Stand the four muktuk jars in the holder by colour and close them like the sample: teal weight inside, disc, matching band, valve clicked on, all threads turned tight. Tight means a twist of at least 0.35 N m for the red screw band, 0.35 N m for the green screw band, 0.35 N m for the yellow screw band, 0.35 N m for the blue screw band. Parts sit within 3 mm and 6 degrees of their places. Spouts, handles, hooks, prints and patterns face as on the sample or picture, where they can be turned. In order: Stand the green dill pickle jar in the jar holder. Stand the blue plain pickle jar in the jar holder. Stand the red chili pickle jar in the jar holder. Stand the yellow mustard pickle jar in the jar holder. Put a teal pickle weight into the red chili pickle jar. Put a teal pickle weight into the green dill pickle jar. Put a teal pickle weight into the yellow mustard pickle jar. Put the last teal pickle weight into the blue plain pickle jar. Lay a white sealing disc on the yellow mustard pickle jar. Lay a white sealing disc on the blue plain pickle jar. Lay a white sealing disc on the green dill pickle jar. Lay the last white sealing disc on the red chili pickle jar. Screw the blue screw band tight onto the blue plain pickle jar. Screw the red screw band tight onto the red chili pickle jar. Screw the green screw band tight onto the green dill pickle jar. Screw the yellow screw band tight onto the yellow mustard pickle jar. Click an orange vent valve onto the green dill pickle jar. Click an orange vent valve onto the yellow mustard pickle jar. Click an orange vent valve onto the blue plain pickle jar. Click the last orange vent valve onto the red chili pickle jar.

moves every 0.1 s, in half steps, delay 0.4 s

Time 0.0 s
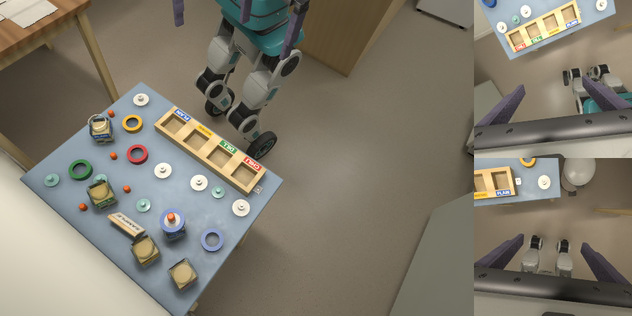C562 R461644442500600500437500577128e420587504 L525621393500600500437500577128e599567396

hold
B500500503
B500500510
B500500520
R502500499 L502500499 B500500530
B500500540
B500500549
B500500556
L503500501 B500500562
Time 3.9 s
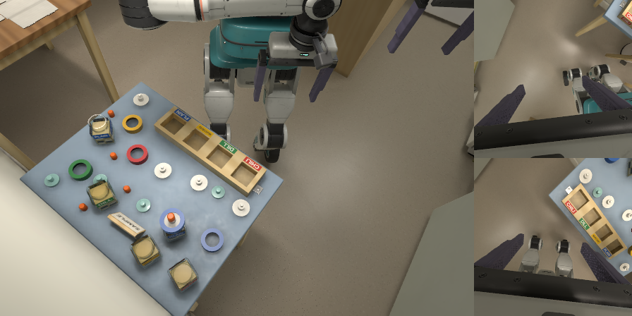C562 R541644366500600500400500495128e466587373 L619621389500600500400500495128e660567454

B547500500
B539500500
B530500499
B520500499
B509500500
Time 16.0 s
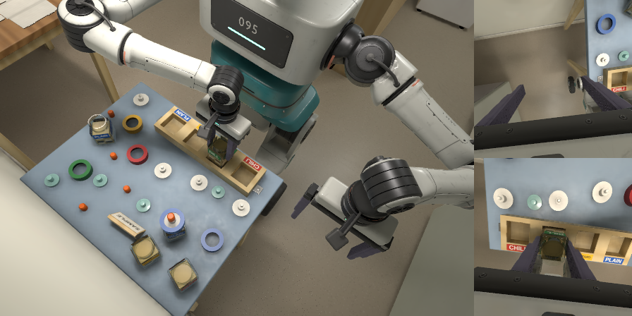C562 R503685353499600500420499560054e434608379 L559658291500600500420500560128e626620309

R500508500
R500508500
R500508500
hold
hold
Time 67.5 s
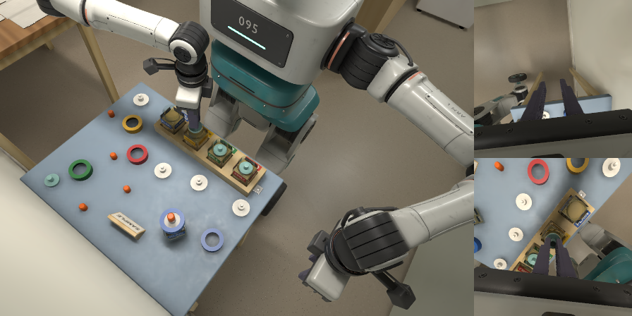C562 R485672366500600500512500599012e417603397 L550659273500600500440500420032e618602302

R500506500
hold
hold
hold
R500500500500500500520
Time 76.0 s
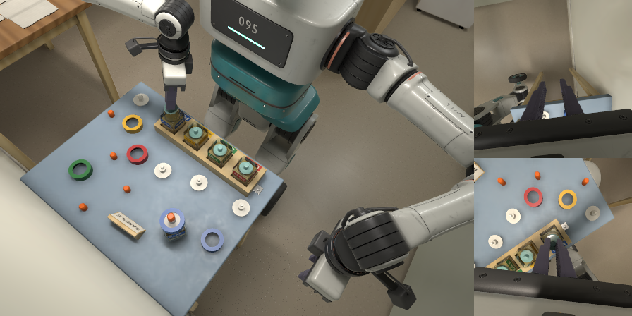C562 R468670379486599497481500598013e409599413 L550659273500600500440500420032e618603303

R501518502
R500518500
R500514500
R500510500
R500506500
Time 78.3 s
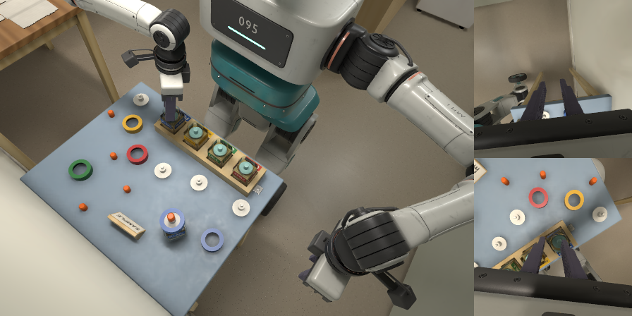C562 R467672373489599498481500598036e409602411 L550659273500600500440500420032e618603303

R491552439498500494500
R494566458500500493500
R497560478
R501544490499500496500
R502522496
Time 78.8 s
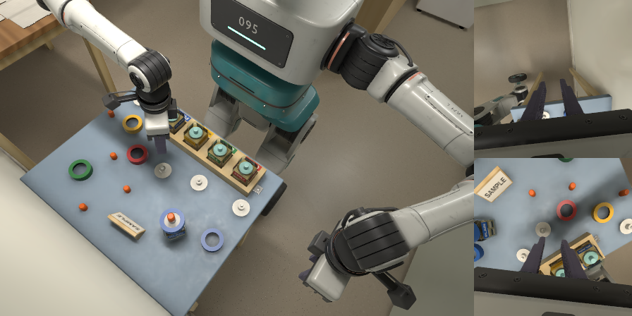C562 R464677349495600499481499598036e414606402 L550659272500600500440500420032e618603303

R500506500499500498500
hold
hold
R500518500
R500534500
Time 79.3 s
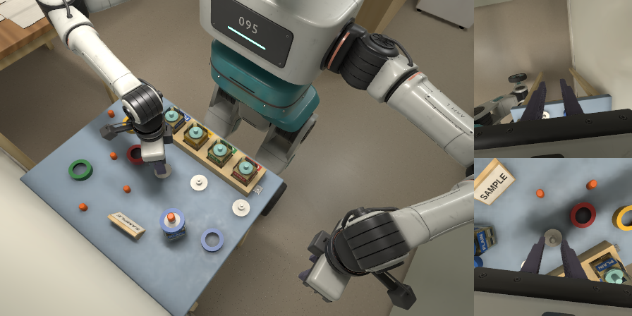C562 R463690343500600500481499598036e415613400 L550659272500600500440500420032e618603303

R501538502
R500530500
R500518500
hold
R500500500
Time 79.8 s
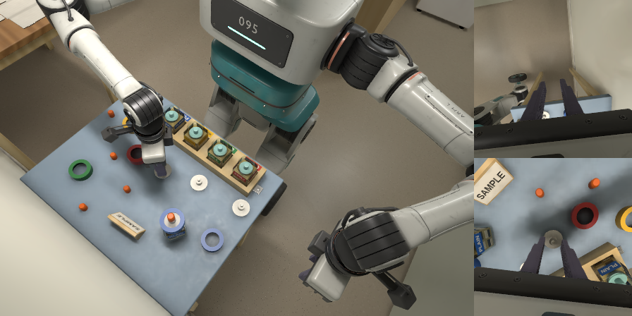C562 R463694343500600500481500598036e415615400 L550659272500600500440500420032e618603303

R500498500500500500475
hold
R500500500
hold
hold
hold
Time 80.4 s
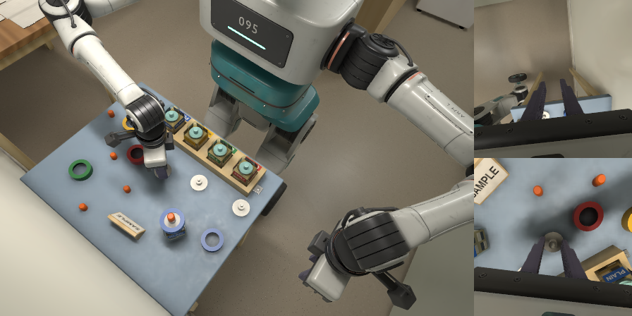C562 R463698343500600500481500598036e415618400 L550659272500600500440500420032e618603303

hold
R500500500500500500493
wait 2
R500476500
R501450502
R506428506
R513416513
R528418527
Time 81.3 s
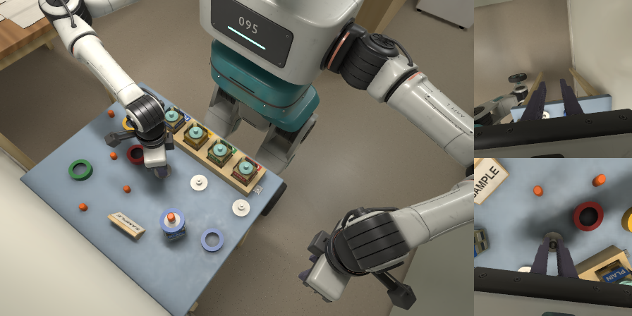C562 R463698343500600500481500598016e415618400 L550659272500600500440500420032e618603303

R542430542e499454503
R552446554e503464498
R560462561e504474495
R563476564e510484486
R560488561e514492481
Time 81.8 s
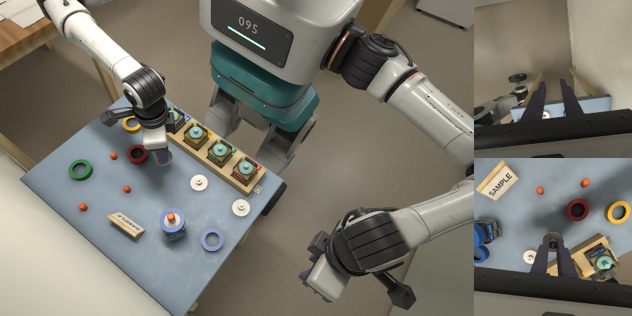C562 R466679347500600499481501598016e414608401 L550659272500600500440500420032e618603303

R543506544e511502483
R525520524e507510488
R512516511e502506496
R503506505
hold
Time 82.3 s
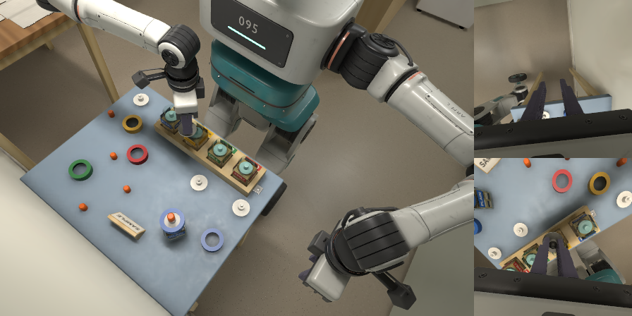C562 R482669363499600499481500598016e416601398 L550659272500600500440500420032e618602303

hold
R499504498
R500508500
R500510500
R500510500
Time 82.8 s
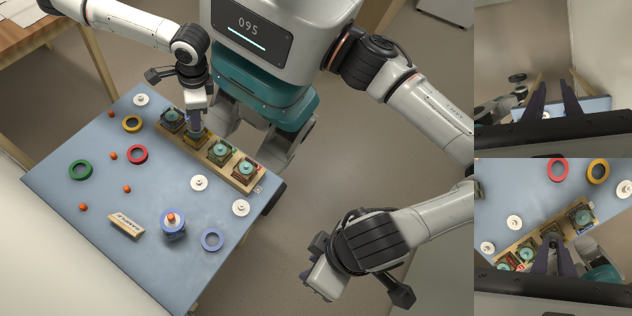C562 R486672366500600500481500598016e417602397 L550659272500600500440500420032e618603303

R502510499
R502508499
hold
hold
R500500500500500500520
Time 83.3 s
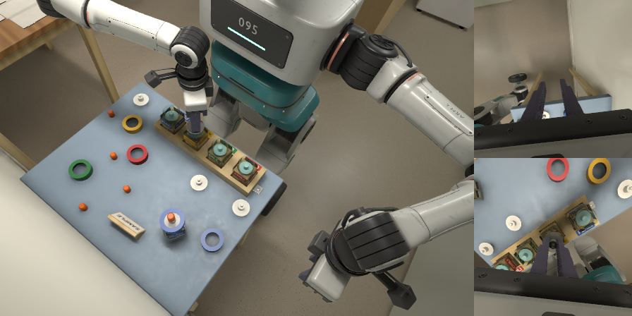C562 R486674366500600500481500598016e417604397 L550659272500600500440500420032e618603303

hold
hold
hold
hold
hold
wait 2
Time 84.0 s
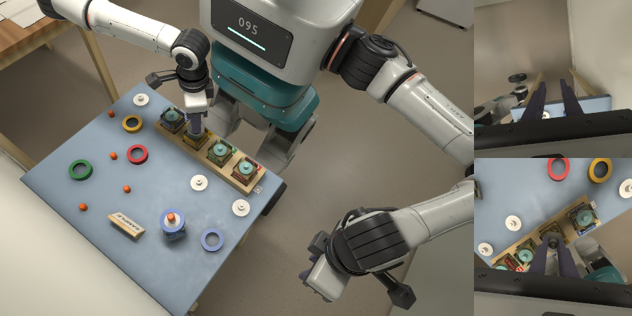C562 R486675366500600500481500598031e417604397 L550659272500600500440500420032e618603303

R497476502
R490452507500496500500
R474442522500484500500
R456446539501472497500
R439470552502466496500
R429496559502464496500
R428510562503466498500
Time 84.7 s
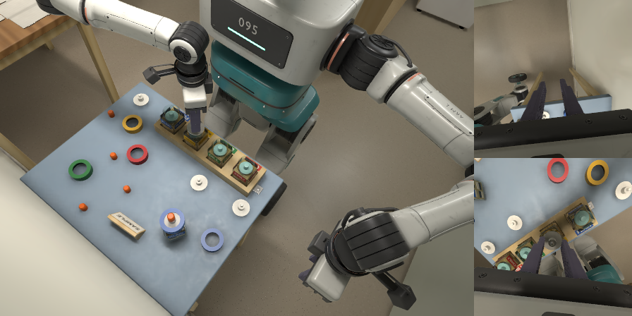C562 R485670367500600500480500598036e417601398 L550659272500600500440500420032e618603303

R428514562503466498500e473520616
R425514561502466499500e485518623
R425516561502466499500e496520625
R426518563504464499500e505518621
R427520560504466499500e517512613
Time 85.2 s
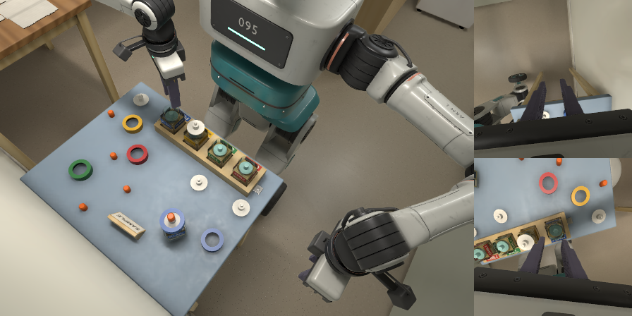C562 R469664381503600501452501588036e406603424 L550659272500600500440500420032e618603303

R434536556503472501500
R443554547502480499500
R462572533
R478582517501496502500
R492570505
